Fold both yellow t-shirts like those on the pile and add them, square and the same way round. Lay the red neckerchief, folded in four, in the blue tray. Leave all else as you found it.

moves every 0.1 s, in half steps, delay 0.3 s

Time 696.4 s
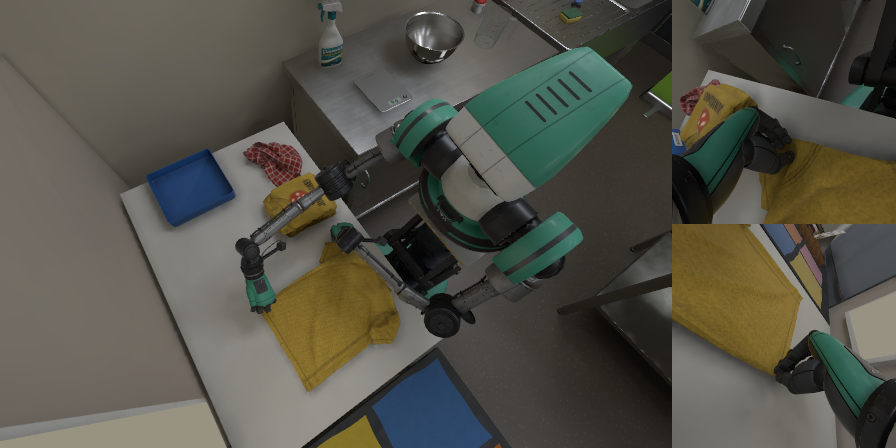C564 R460772309485598484552494415000t514541624i521549625m506549626r488547621l473549609e511717393 L522771363493599484502484401020t515468625i521430627m504437626r487437622l472435609e587732295

L494472498506478500500i500512500
L490476496508474500500i500512500r500499500
L486476494508472500500
L484480495508472500500
L484482495508472498500
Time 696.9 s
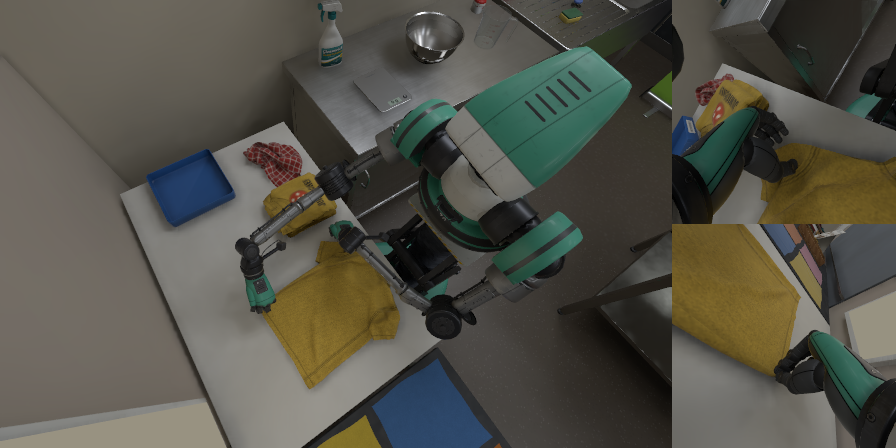C564 R460772309485598484552494415000t514541624i521549625m506549626r488547621l473549609e511717393 L521766363495599487514488402037t515478625i521424626m504428626r487427622l472426609e588732294

L482486495508472498500
L482490495508470500500
L482494493506470500500
L484496493504472500500
L484496495504474500500
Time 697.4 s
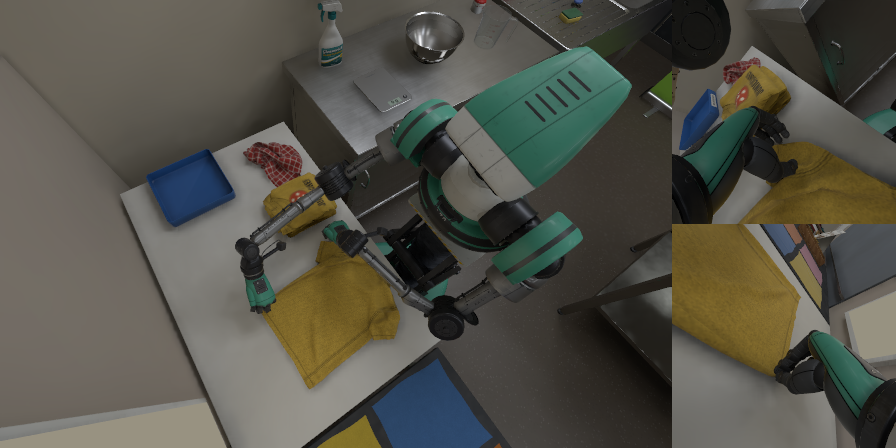C564 R460772309485598484552494415000t514541624i521549625m506549626r488547621l473549609e511717393 L516761361499600495542496409036t515479625i521428625m504428626r487427622l472426609e590734294

L486498494504478500500
L490498496504484500500
L492500498502488500500
L496500498
hold
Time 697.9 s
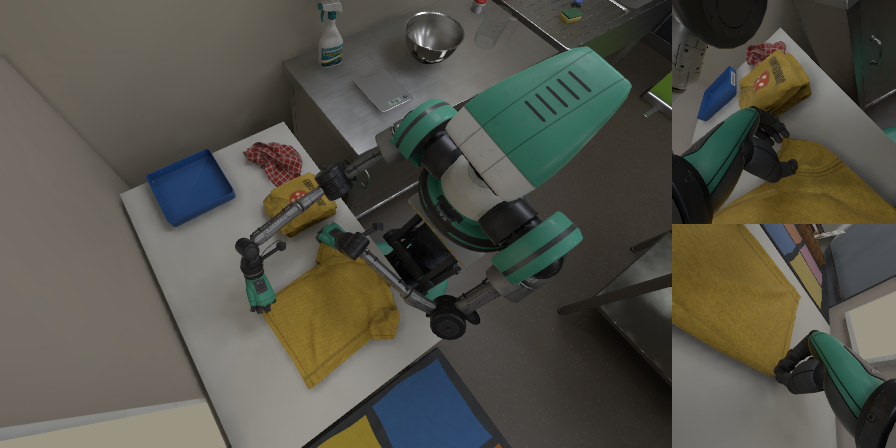C564 R460772309485598484552494415000t514541624i521549625m506549626r488547621l473549609e511717393 L513760360500600499560499420036t515479625i521428625m504428626r487427622l472426609e592736295

hold
L496504500t500499500i500501500m500501500r500501500l500501500
L492510500498500502500
L488518502i500501500
L488524500498500504500
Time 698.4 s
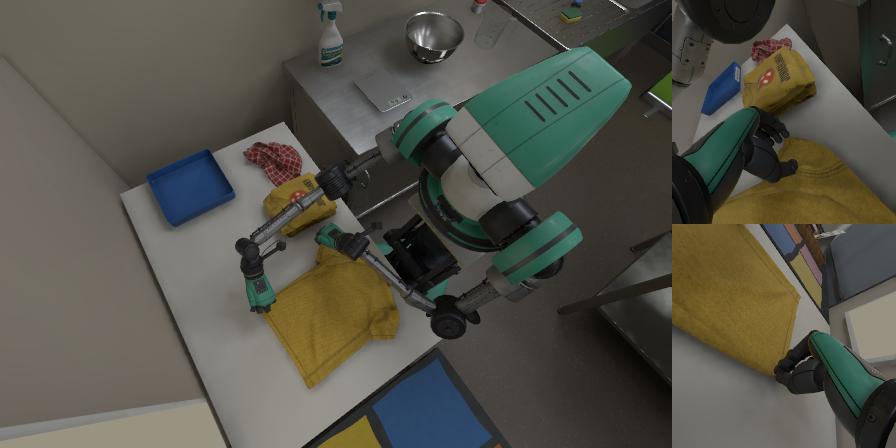C564 R460772309485598484552494415000t514541624i521549625m506549626r488547621l473549609e511717393 L512761360500600500563499422036t515479625i521428625m504428626r488427622l472426609e592736295

L490528500498500504500
L492528498498500504500
L492526500
L494522498
L498518500
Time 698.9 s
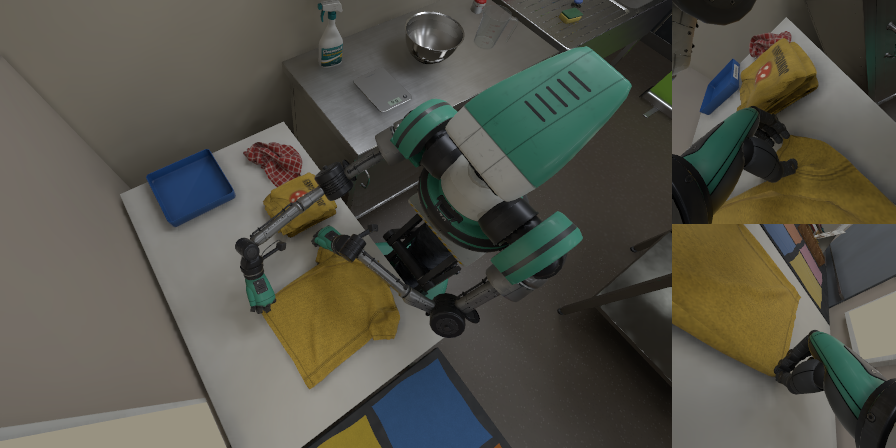C564 R460772309485598484552494415000t514541624i521549625m506549626r488547621l473549609e511717393 L509767360498600498563500422034t515478625i521429625m504429626r488428622l472427609e592736296

L500512500
hold
hold
L500500500
hold
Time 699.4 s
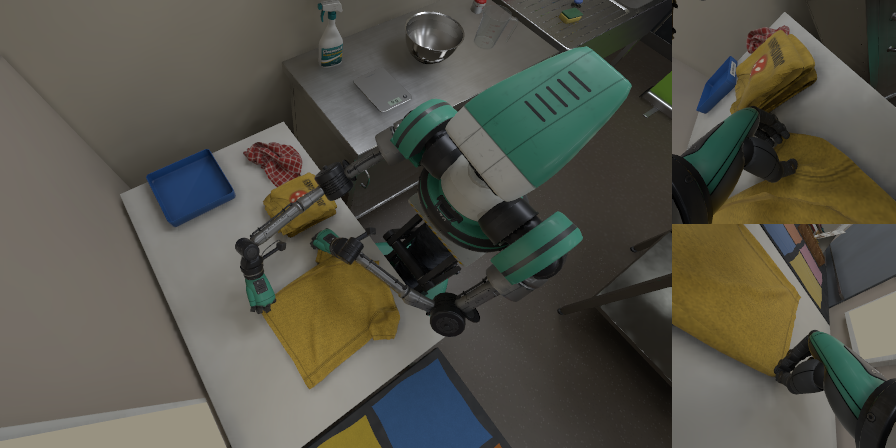C564 R460772309485598484552494415000t514541624i521549625m506549626r488547621l473549609e511717393 L508771359497600498563500422034t515478625i521429625m504429626r488428622l472427609e593737297

hold
L500502500
L500504500
L500506500
L500506500
L502506500
L502506500
hold
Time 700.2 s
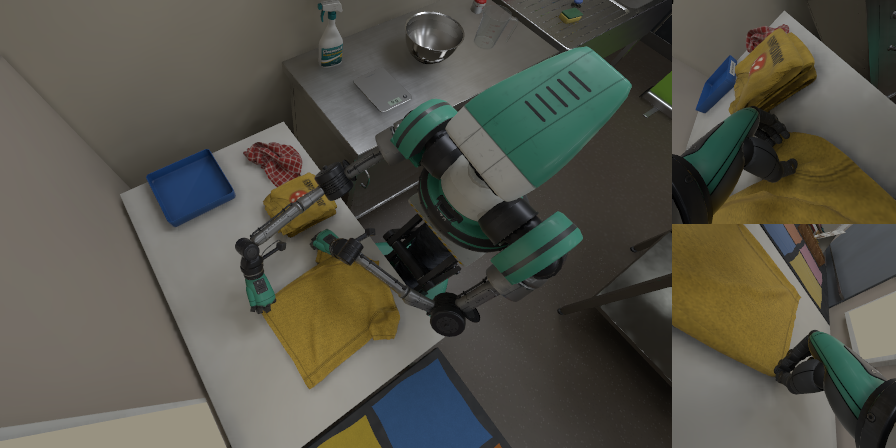C564 R460772309485598484552494415000t514541624i521549625m506549626r488547621l473549609e511717393 L508772359497600498563500422034t515478625i521429625m504429626r488428622l472427609e593737297

Lt500499500
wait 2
L500504500t500494500i500505500m500506500r500505500l500505500
hold
L500506500t500494500i500505500m500506500r500506500l500505500
L500506500t501495500i500505500m500506500r500506500l500505500
Lt501495500i500505500m500506500r500506500l500505500
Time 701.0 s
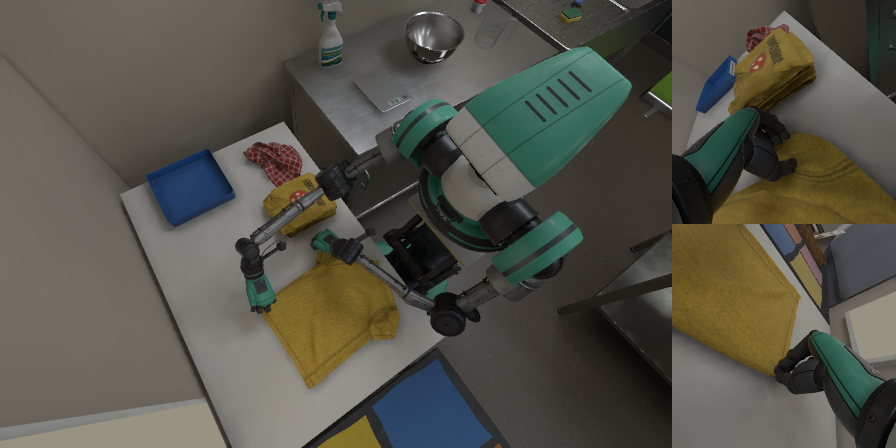C564 R460772309485598484552494415000t514541624i521549625m506549626r488547621l473549609e511717393 L508772360497600498563500422026t514474625i521433625m504434626r488432622l472430609e593737297

Lt501495500i500505500m500506500r500506500l500506500
Lt500494500i500505500m500506500r500506500l500506500
Lt500494500i500505500m500506500r500506500l500506500
Lt500493500i500505500m500506500r500506500l501506500
L500504500t501493500i500505500m500506500r500506500l501506500
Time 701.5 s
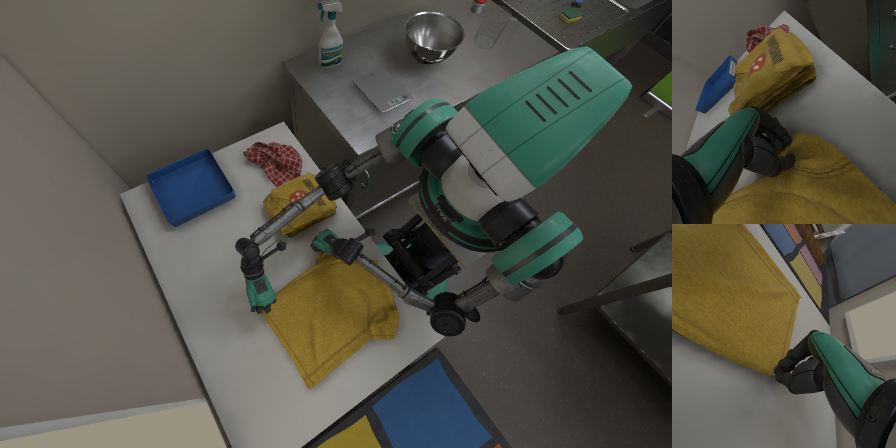C564 R460772309485598484552494415000t514541624i521549625m506549626r488547621l473549609e511717393 L508772360497600498563500422014t515469625i521439625m504442626r487440622l472438609e593737297

Lt501492499i500506500m500506499r500506500l500506500
L500506500t501491499i500506500m500506499r500506499l500506500
Li500506499
Lt501489497
Lt503476491i499512495m501507496r500501500
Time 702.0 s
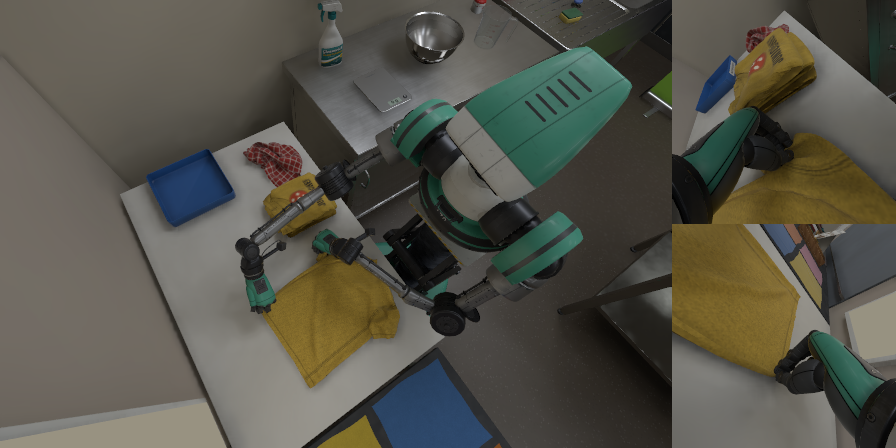C564 R460772309485598484552494415000t514541624i521549625m506549626r488547621l473549609e511717393 L507772360497600498563500422000t514462626i521447626m503450626r487451622l472449610e593737297

Lt504465484i498518492m502510494
Lt505462481i497520491m502511494
L500504502
L498506504
L496506504
L498506504
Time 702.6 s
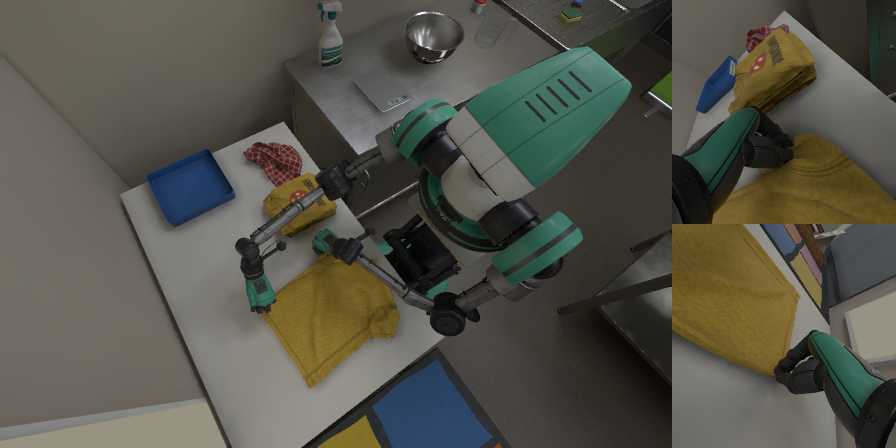C564 R460772309485598484552494415000t514541624i521549625m506549626r488547621l473549609e511717393 L507772360497600498563500422000t514461625i521448626m506451626r487453622l472451610e593737297

L498506504
L496506506
hold
L498506504
L498506504
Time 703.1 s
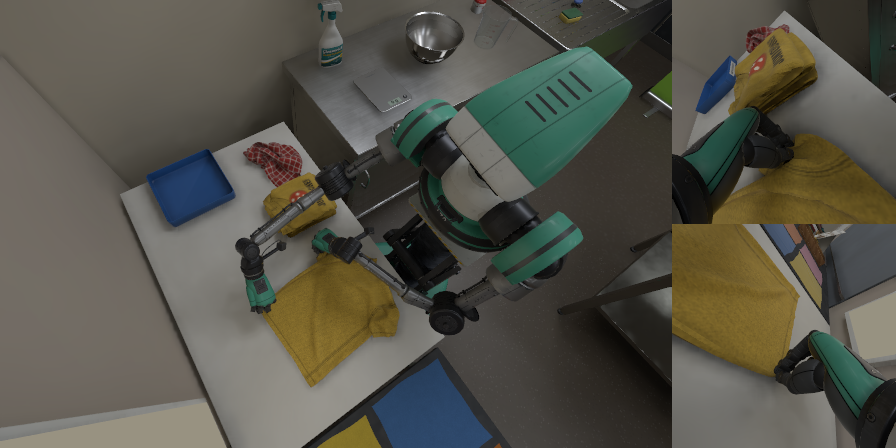C564 R460772309485598484552494415000t514541624i521549625m506549626r488547621l473549609e511717393 L507772361497600498563500422000t515461626i522448626m506451626r487453622l472451610e592737298

L498504504
L498506502
hold
hold
hold
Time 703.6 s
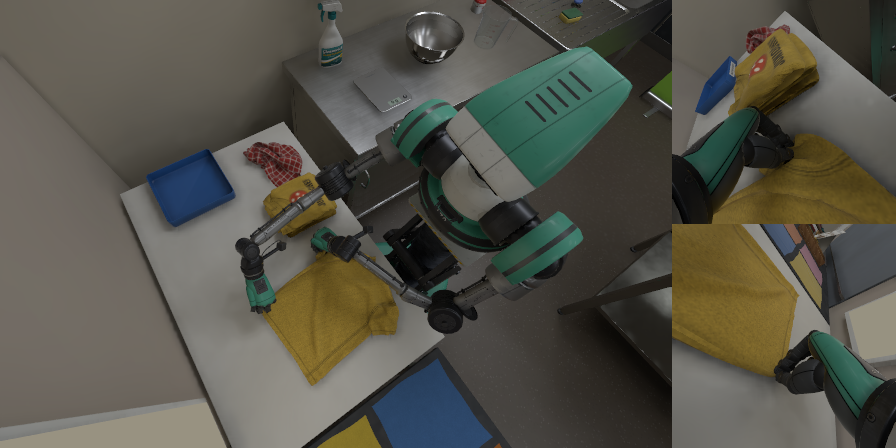C564 R460772309485598484552494415000t514541624i521549625m506549626r488547621l473549609e511717393 L506772362497600498563500422000t515461626i522448626m506451626r487453622l472451610e591737299

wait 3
L502498504
L504494506500502498500
L506488510500506500500
L506482512500508500500
L508478512500508500500
L510476510502508498500
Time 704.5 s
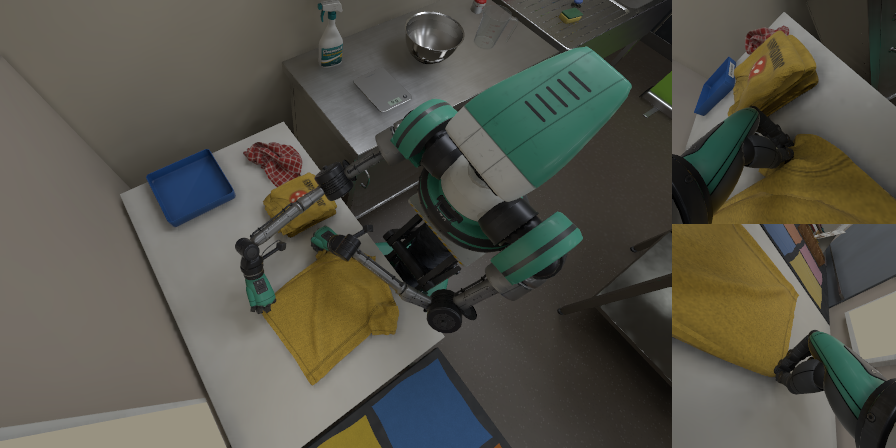C564 R460772309485598484552494415000t514541624i521549625m506549626r488547621l473549609e511717393 L506771363497600498561500421000t515461626i522448626m506451626r487453621l472451610e591737299

L510476506502508498500
L510476506502508498500
L510476506502508498500
L510476506502508496500
L510478502502508496500
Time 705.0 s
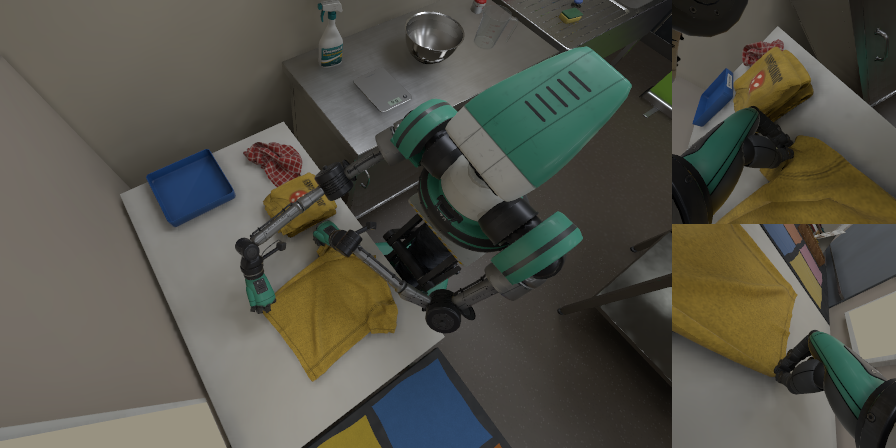C564 R460772309485598484552494415000t514541624i521549625m506549626r488547621l473549609e511717393 L509765365498600499555500417000t515461626i522448626m506451626r487453621l472451610e589735299

L508482502502508498500
L506486500
L506490500500504498500
L504494500
hold
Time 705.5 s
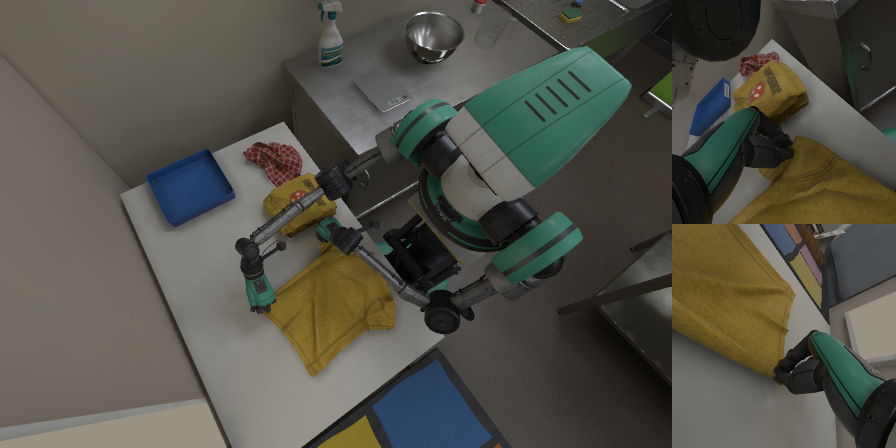C564 R460772309485598484552494415000t514541624i521549625m506549626r488547621l473549609e511717393 L511760366500600500550500413000t515461626i522448626m506451626r487453621l472451610e588734298

hold
hold
R494498508 L502498500500498502500
R489498516502498500500 L502496500502498502500
R483496525 L504494498504496502500
R483494525500498500500 L506492494504496504500
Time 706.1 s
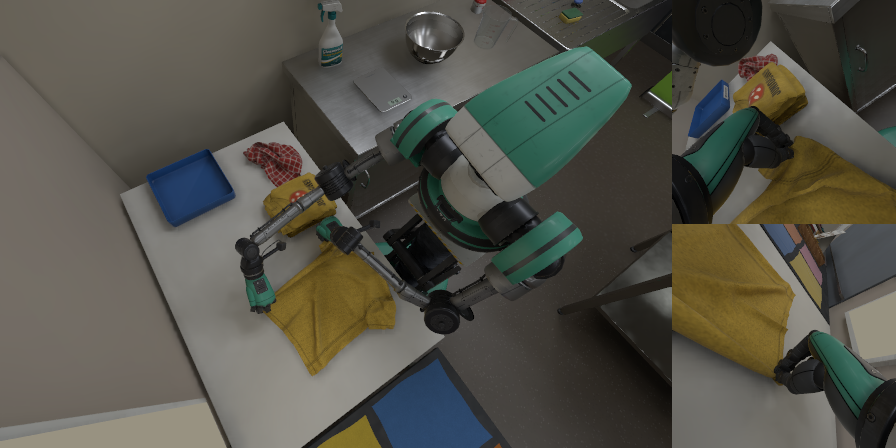C564 R460772309485598484552494415000t514541624i521549625m506549626r488547621l473549609e511717393 L512759366501600500549500413000t515461626i522448626m506451626r487453621l472451610e588734298

R487490516 L510490490504496504500
R494486506504498502500 L512488488504496504500
R502480498506498502500 L515484483506494504500
R508476492506498502500 L519482477508494504500
R510476490508498502500 L521484473508494504500
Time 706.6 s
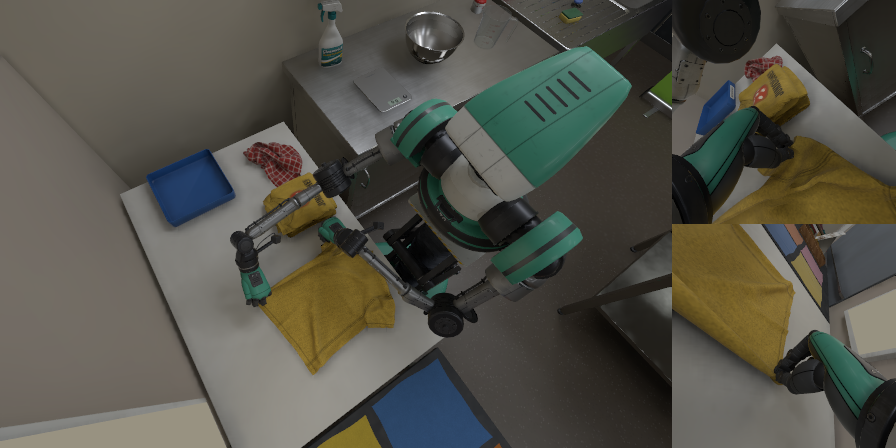C564 R456770314485598485554495416000t514541624i521549625m506549626r488547621l473549609e509715394 L513757364497600504552505415000t515461626i522448626m506451626r487453622l472451610e591735295

R512478488508498504500 L521486473508496504500
R512480486506498504500 L521490473508496506500
R512486486506498504500 L521494473506496506500
R515488481506498504500 L521496473506496504500
R517490479506500504500 L519496473508498504500
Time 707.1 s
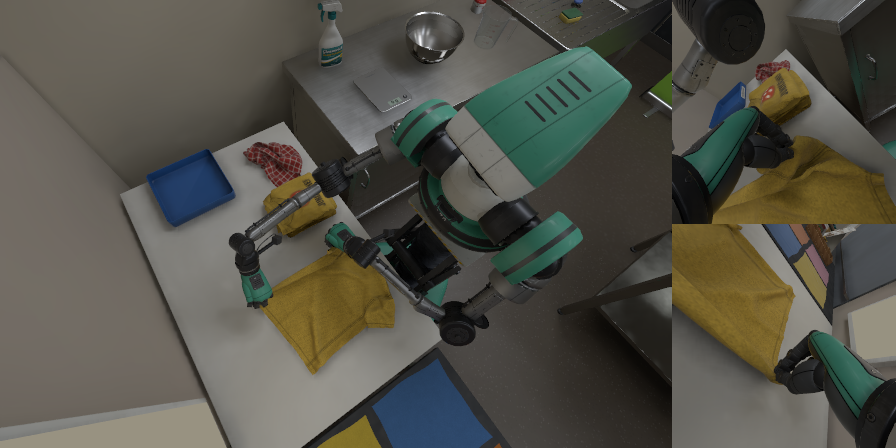C564 R459765312483598491555502417000t514541624i521549625m506549625r488547621l473549609e509713393 L518753358492599511556513418000t515461626i522448626m506451626r487453622l472451610e600738289

R517492477506500504500 L519498473508498504500
R517494477506498504500 L521500471506498504500
R517496479506498504500 L521500471506496506500
R515498479506498504500 L519502473508496506500
R515502479 L519506475508498504500
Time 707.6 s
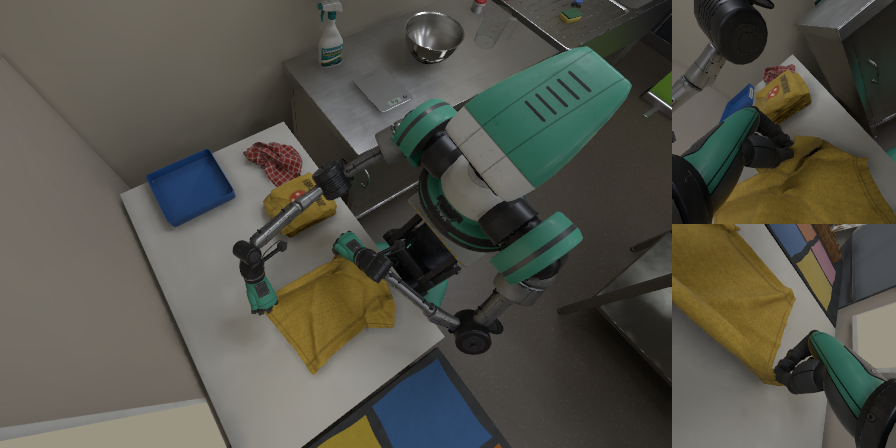C564 R463762307479598497556509418000t514541624i521549625m506549625r488547621l473549609e509712390 L524753351488598517557521421000t515461626i522448626m506451626r487453622l472451610e611739284

R515504479504498502500 L519510473506498504500
R515508479504498504500 L519514473506498504500
R515508479504498504500 L519516475506498506500
R513510484504500504500 L517518477506496506500
R511508484504500504500t506526486 L515518479506496504500
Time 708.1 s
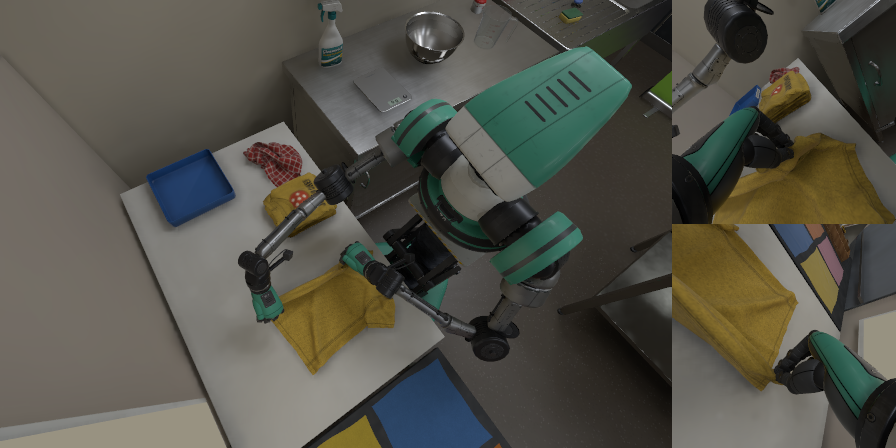C564 R467763301477597501557514419000t513546623i521547624m506549625r488547621l473549609e511712385 L528755344483596523558528424000t515461626i522448626m506451626r487453622l472451610e622740280

R512510486504500502500 L515520481506498504500
R510512486504500502500t504513495i499494497m498495496r500504500l500504500 L513522482504498504500
R510514488 L511524484504498504500
R508514492502500502500t504515494i499492496m499494496 L510522488
R506512496t505517492i498489495m500493496 L508516492502500502500
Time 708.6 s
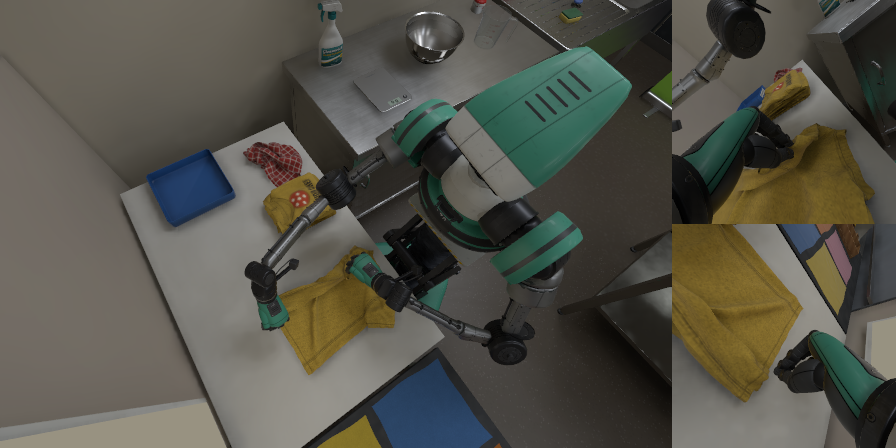C564 R470766298474597504557518420000t513547622i521547625m506551627r488547621l473549609e512711382 L532759339478594527558535427000t515461626i522448626m506451626r487453622l472451610e631739278

R504508496t503510495i499493497m500495497 L504512494
Rt503503498i500497499m500497499 L502506496502500500500
Rt502496500i501500500m500499499
hold
hold
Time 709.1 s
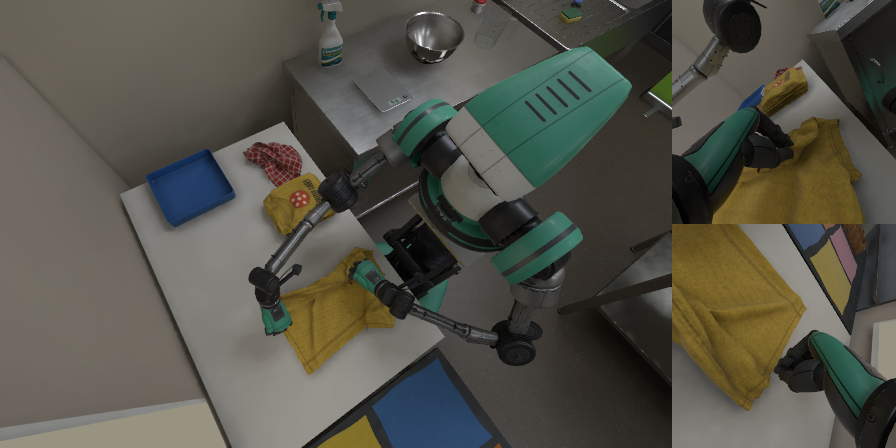C564 R471769296473596505557520420000t512547622i522549625m503552626r488551621l473553609e514711380 L534764336476593529558537428000t515461626i522448626m506451626r487453622l472451610e637739278

Rt501499500i500500501m500499500
hold
Rt501499500 L500500502
hold
hold
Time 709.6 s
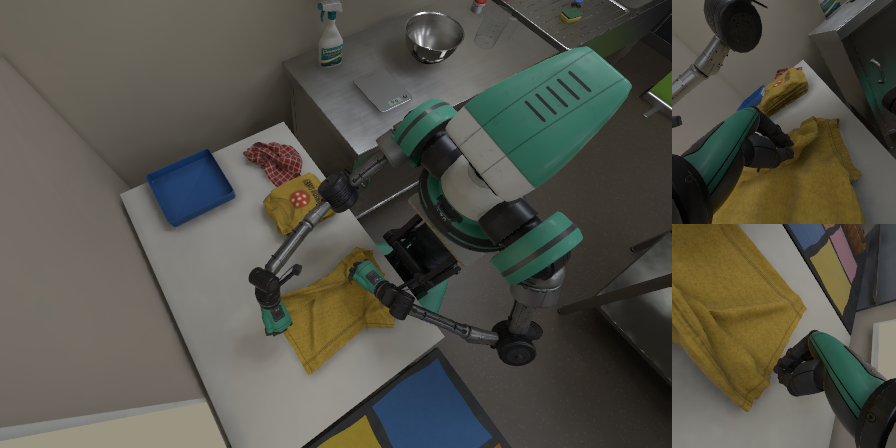C564 R471769296473596505557520420000t513544622i522550626m503551626r488551621l473553609e514711380 L534764336476593529558538428000t515461626i522448626m506451626r487453622l472451610e637739278

Ri501501500
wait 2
R498496504t501500500 L498494504498500500500
R496492508 L494488506496500498500
R494490514498502496500i501503501 L490480510494502496500
R495490518496502496500 L488478514494504494500
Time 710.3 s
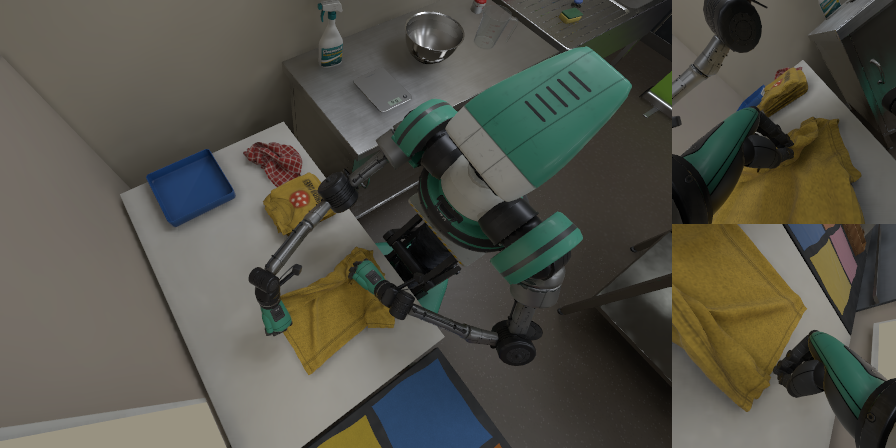C564 R471769296473596505557520420000t512543622i523548625m503551626r488551621l473553609e514711380 L534764336476593529558538428000t515461626i522448626m506451626r487453622l472451610e637739278

R495490520494502496500 L487478518492504494500
R495494520496502494500 L487478518492502494500
R495496522496502494500 L487478518492502494500
R495498522496502494500 L487482518494502494500
R493500524496502494500 L485484521494502496500
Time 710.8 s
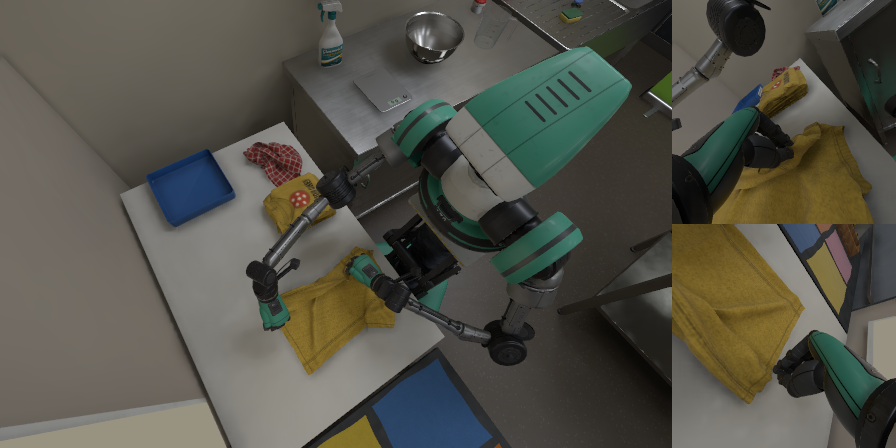C564 R470766299475597503556517419000t513543622i523549625m503551626r488551621l473553609e512713384 L532760339480595525558531425000t515461626i522448626m506451626r487453621l472451610e630739278

R495504524494502494500m500499500 L483484521494504496500
R495504524494504494500 L483484521494504496500
R495506524496504492500m500499499 L483484523494502496500
R495508520496502492500 L483488525494502496500
R497510518496502494500m501499499 L483494523494502494500
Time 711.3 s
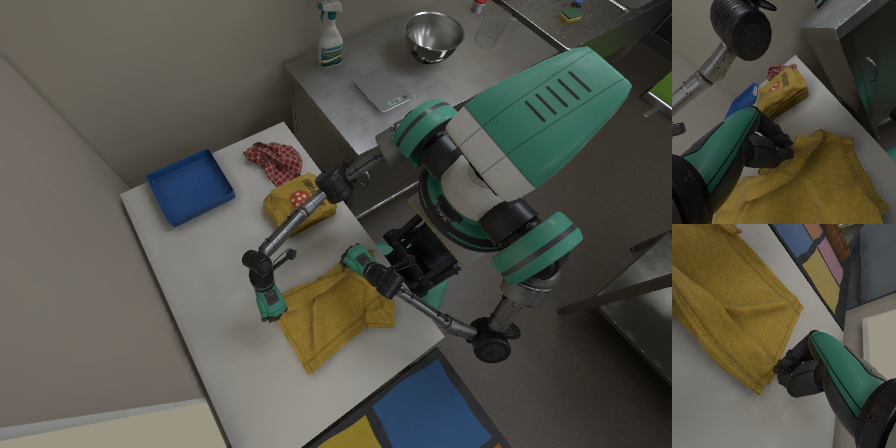C564 R468766305481598499555510417000t513543622i523549625m503551626r488551621l473553609e511716390 L528755344485597519558524422000t515461626i522448626m506451626r487453621l472451610e619739280

R498514514496502494500 L483496523492502494500
R500516510496502494500i500502501 L483498523492502496500
R500518506 L485498521494502496500
R500520504498502498500i500501500 L487500518494502496500
R500516502 L490500514
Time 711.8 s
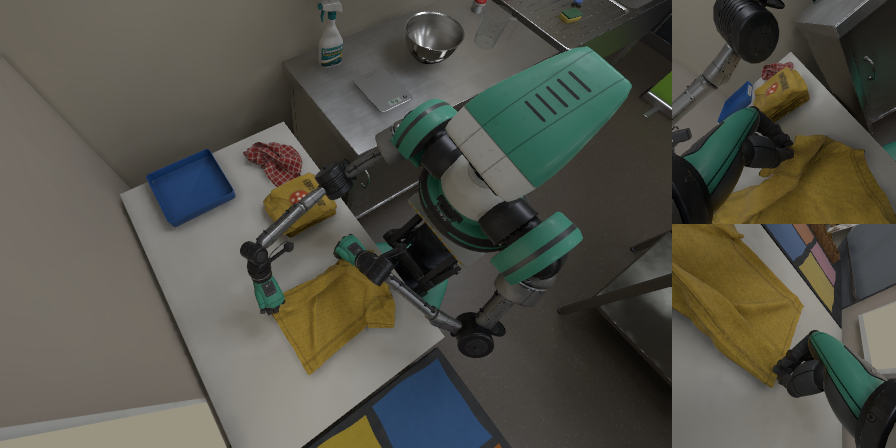C564 R467769310487599495553503415000t513543622i523549625m504551625r488551621l473553609e511719395 L523752351491599512557515419000t515461626i522448626m506451626r487453621l472451610e606738284

R500512502498500498500 L492500510498500498500
Rt501505499i499493498m500495499r500496500l500496500 L496500506
Rt502517493i497486495m500492497
Rt504527486i496481491m501489495
Rt504526487
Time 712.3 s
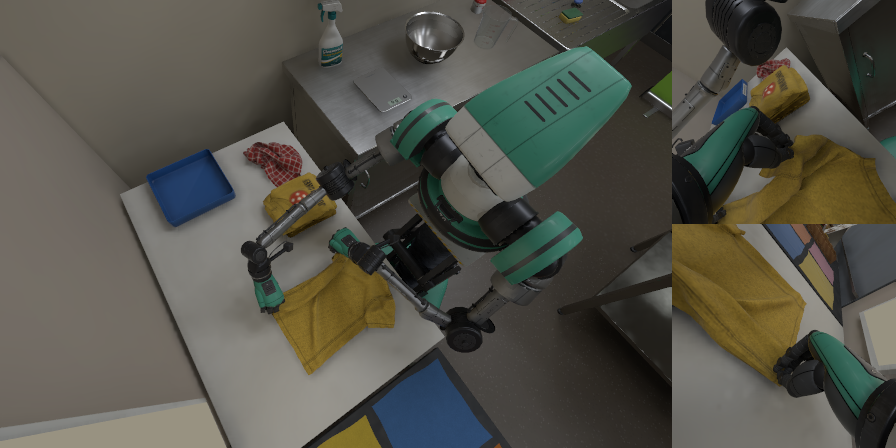C564 R467774311489599493553500415000t513543622i523551626m504551625r488551621l473553609e512720395 L520753354494599509556511418000t515461626i522448626m506451626r487453621l472451610e601737287

hold
hold
Rt507524487i499485492
R500500500t507525488
R500502500
R500504500i498485492
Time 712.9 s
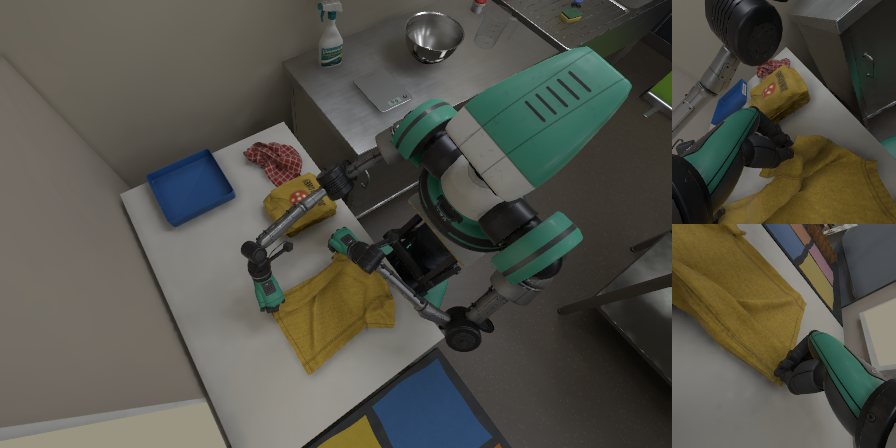C564 R467774311489599493553500415000t512548621i520545624m504550626r488547621l473549609e512720395 L520753354494599509556511418000t515461626i522448626m506451626r487453621l472451610e601737287

Rt507524487
R500502500
R500502500
hold
hold
hold
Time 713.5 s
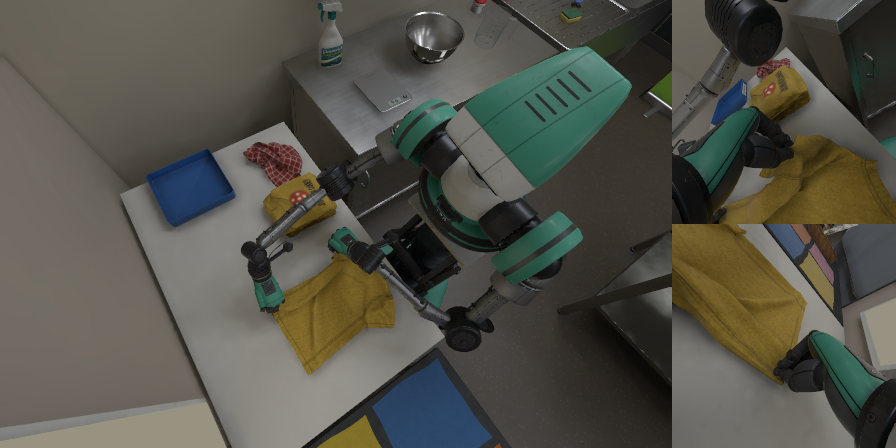C564 R467774311489599493553500415000t513549622i522545624m504551627r488547621l473549609e512720394 L520753354494599509556511418000t515461626i522448626m506451626r487453621l472451610e601737287

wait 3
R500502500
hold
R500502498
R500502500
R500502500
hold
R500502500
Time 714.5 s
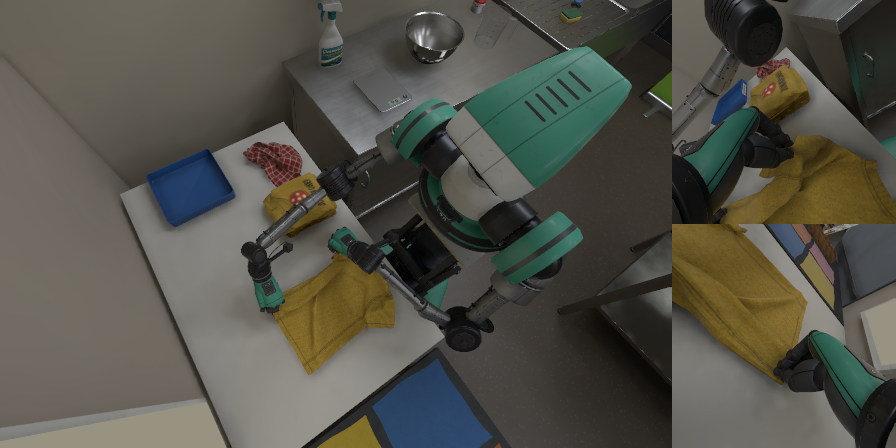C564 R467775311489599493553500415000t513549622i522545624m504551627r488547621l473549609e512720394 L520753354494599509556511418000t515461626i522448626m506451626r487453621l472451610e601737287

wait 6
R498502504
R494504508
R490502514
R489502518
R489504518
R489502518
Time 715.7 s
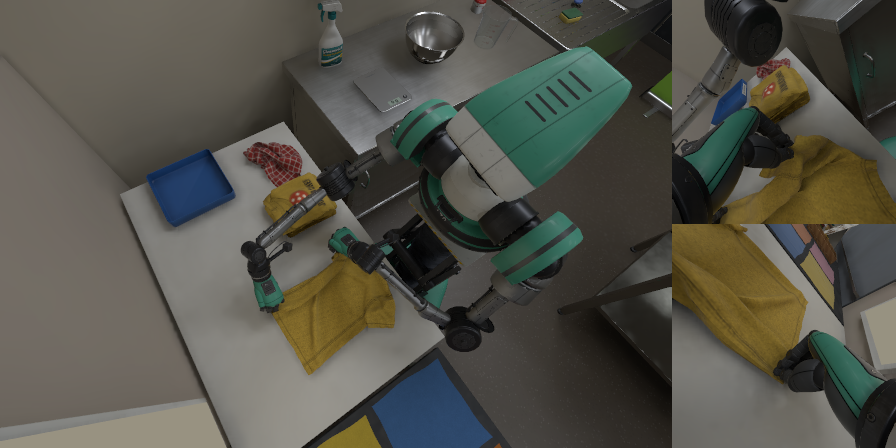C564 R466775312489599493553500415000t513549622i522545624m504551627r488547621l473549609e512720395 L520753354494599509556511418000t515461626i522448626m506451626r487453621l472451610e601737287

R487502518502502498500
R487504518
R489504518
R489502518
R489502518
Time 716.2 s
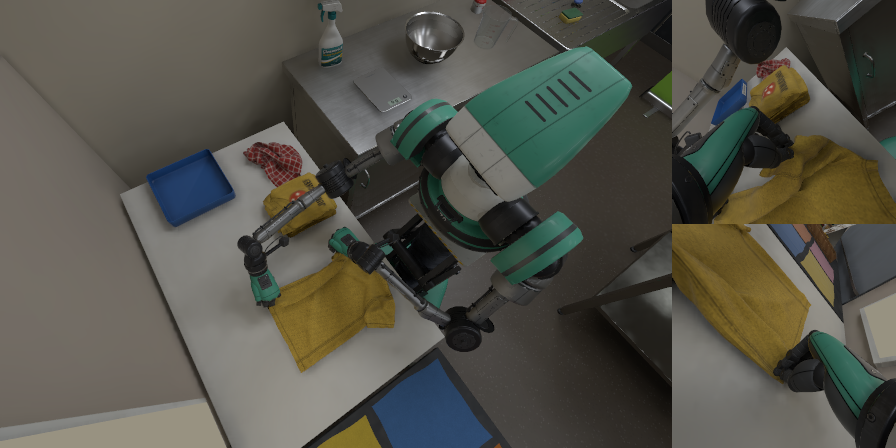C564 R463775317490599494552500415000t513549622i522545624m504551627r488547621l473549609e511719396 L520753354494599509556511418000t515461626i522448626m506451626r487453621l472451610e601737287

R489504518
R489504516
R490502514
R492504512
R496504508
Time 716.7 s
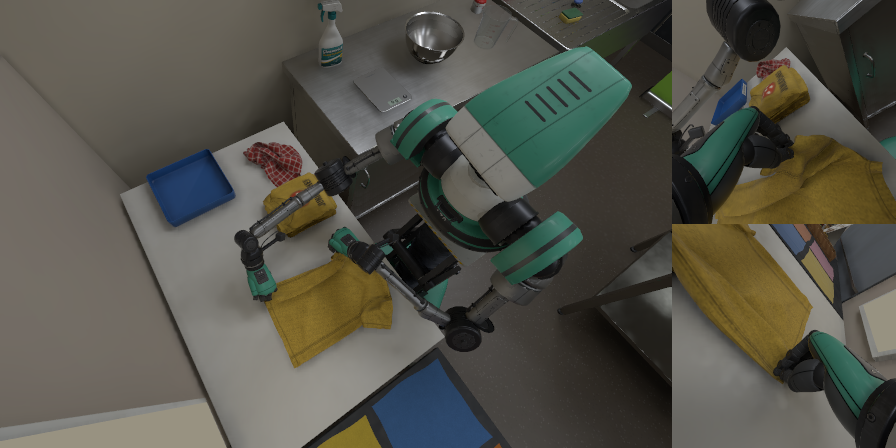C564 R461775321490599493552500415000t513549622i522545624m504551627r488547621l473549609e510719398 L520753354494599509556511418000t515461626i522448626m506451626r487453621l472451610e601737287

hold
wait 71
R498500502 L496502506
R498496502 L490506512500502500500
R500490502 L485510521
R500482500 L483512525
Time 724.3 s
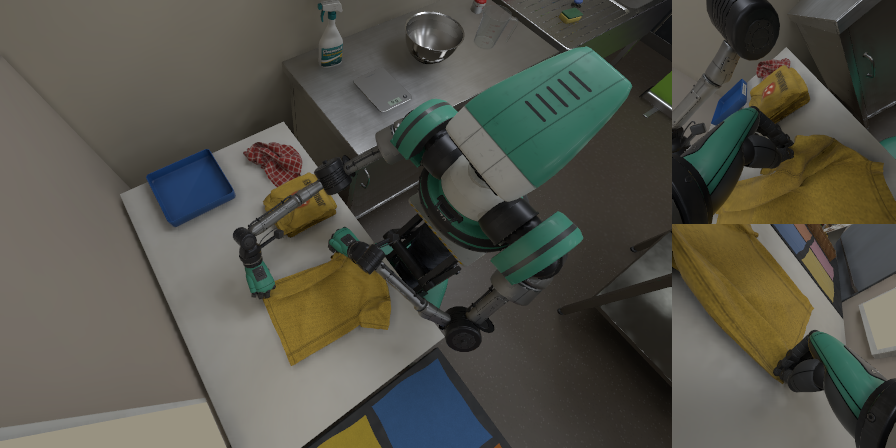C564 R460775322490599494552500415000t513549622i522545624m504551627r488547621l473549609e510718399 L520753354494599509556511418000t515461626i522448626m506451626r487453621l472451610e601737287

R500480500 L485516527
R500480500 L485518525498500500500
R500482500 L487520520
R500482500 L487520518
R502480502500502500500t503504499i499499499m501497497r500504500l500504500 L489524516
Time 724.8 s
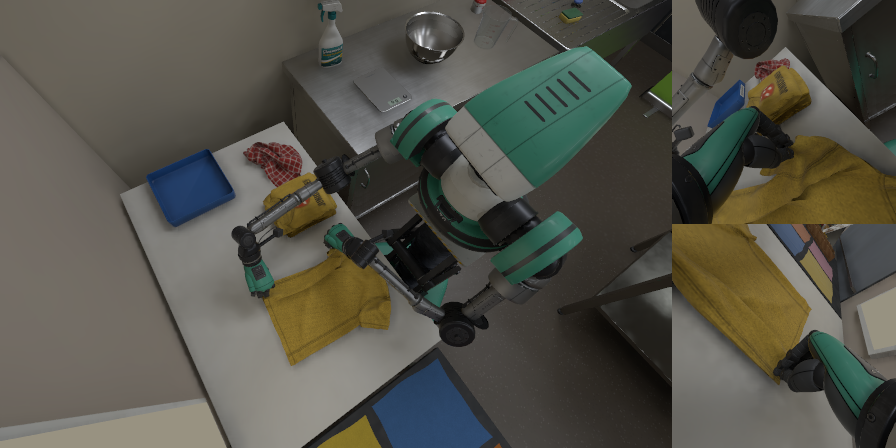C564 R459772322490599494552500415000t513549622i522545624m504551627r488547621l473549609e510718400 L516756360494599509555510417000t515461626i522448626m506451626r487453621l472451610e597737292

R504482506500506500500t502500499i500501500m500498498 L489526516498500500500
R506482510500506500500t502499499i500501500m500498498 L490528514
R506482512498506500500t501496501i501501501m500498499 L492530512498500498500
R506482512498506498500t501496501 L494528510498500498500
R508486510500504498500 L494524508
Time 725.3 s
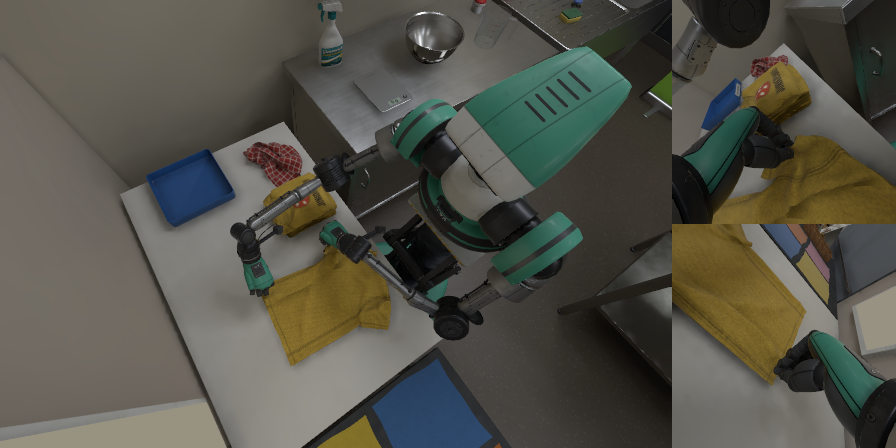C564 R460767323490599494550500413000t512548621i522548625m503552626r488551621l473553609e509719403 L512762365495600507555509417000t515461626i522448626m506451626r487453621l472451610e594738296

R506488508500504500500 L496520506498500500500
R504494506 L498516504
Ri501501500 L500508502
R500498502m500499500
Rt500497501i501502501
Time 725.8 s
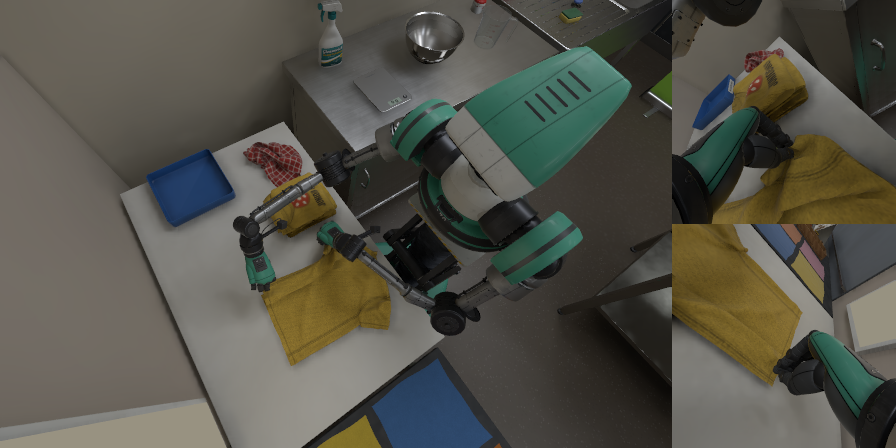C564 R461763326490599494546499411000t512547621i523549625m503552626r488551621l473553609e510720408 L511769367496600505555507417000t515461626i522448626m506451626r487453621l472451610e594738298

Rt500497500
hold
Rt500497500 Lt504464482
Rt499495501i500503501m499503500r500502500l499502500 Lt503475489i499510496m498504496r500494501l499495500
Rt499490502i500508501m500508500r500507500l500506500 L500498502t501498497i499495499m498489500r499486501l498485501
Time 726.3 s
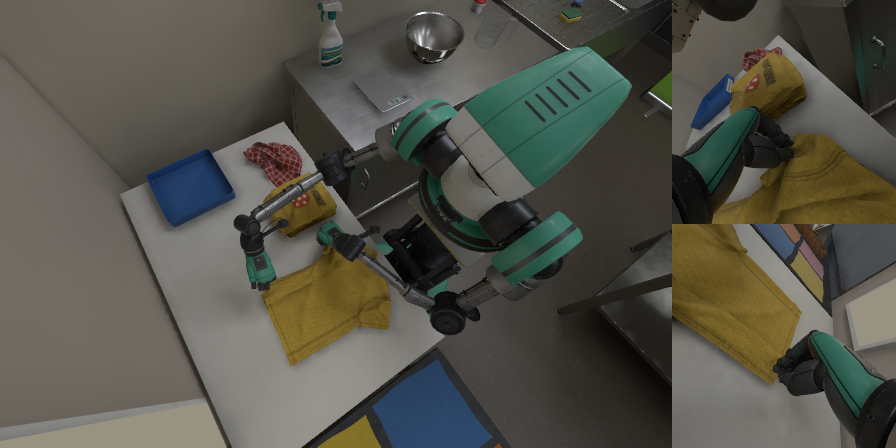C564 R461763326490599494546499411000t513546621i524550626m503551626r488551621l473553609e510720408 L511770367496600505555507417000t515461626i522448626m506451626r487453621l472451610e594738298

Rt499487502i499510501m500508500r500508500l500507500 L498498504t500514499i499486500m498478501r500476502l500479500
Rt500491502i499509500m500507500r500507500l500506500 Lt500518500i499483499m500482500r501484500
Rt501496501i500505499m500504500l500505500 L496500504t500517501m500490499r501491499
Ri499504499 L496500506t500506500i500494500m500498499l501497499
Rt502500500i499502499 L496498506i500499500
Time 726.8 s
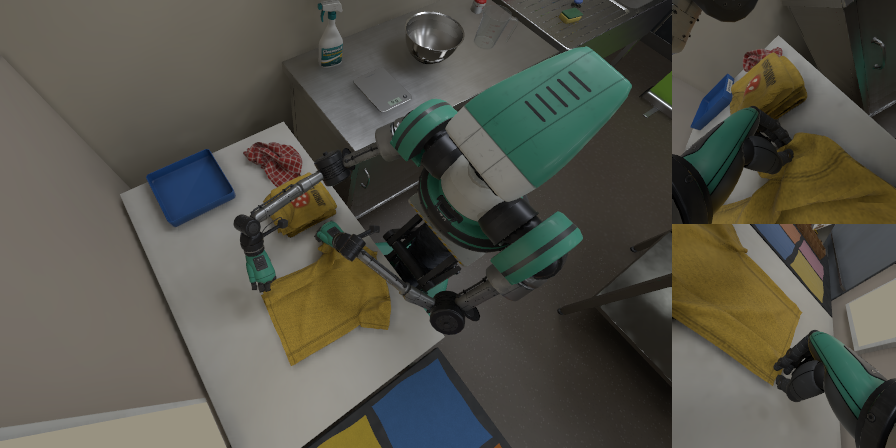C564 R461763326490599494546499411011t512533623i523558628m503560626r488559621l473560609e510720408 L511770367496600506555507417022t515470624i521435626m504432626r487432623l472431610e593738298

Rm501500499 L496494506l500499500
Rm501499499 L498490504
Rt501500501 L498486504
L498480504
Rt501501501i499499500 L498472502
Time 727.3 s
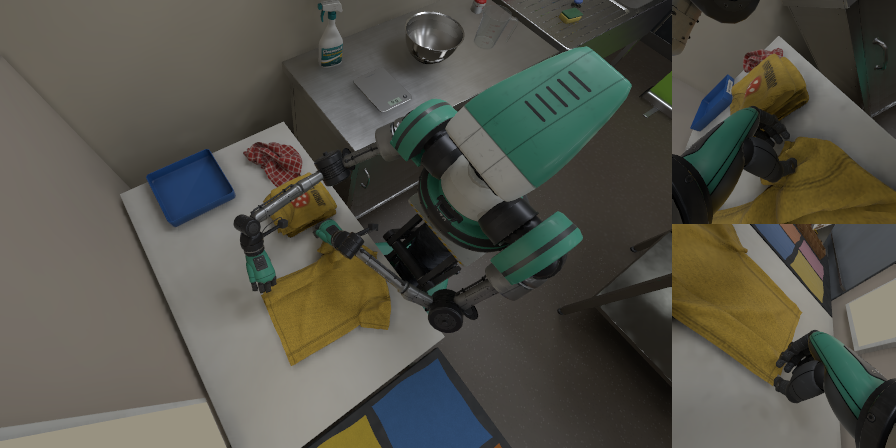C564 R461763326490599494546499411014t514532623i522561626m504561625r488561621l473563609e510720408 L510769369496600505555507417032t515477624i521430626m504430625r488429622l472428609e592738299

L500464500
L504460496
R502494500502502498500 L510464488500496498500
R504488504502504498500 L515468475498492498500
R508484508502506498500 L523464459498488498500
